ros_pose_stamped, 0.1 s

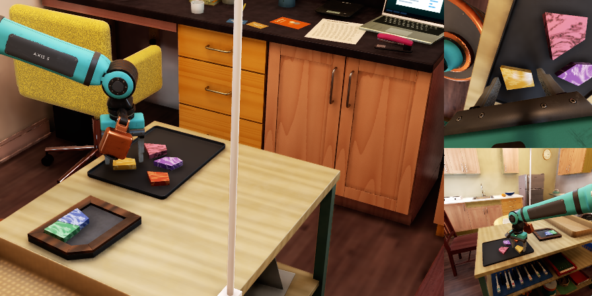R 360 324 847, 0 0 -100, 55 84 0, 77. Camera 1722 -615 1741, -64 61 -46, 68 73 2
pose: {position: {x: 0.3599, y: 0.3243, z: 0.8473}, orientation: {x: 0.285, y: 0.959, z: -0.002, w: 0.000}}
gripper: {position: 0.0773}

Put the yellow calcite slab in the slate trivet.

pose: {position: {x: 0.3600, y: 0.3244, z: 0.8430}, orientation: {x: 0.285, y: 0.958, z: -0.002, w: 0.000}}
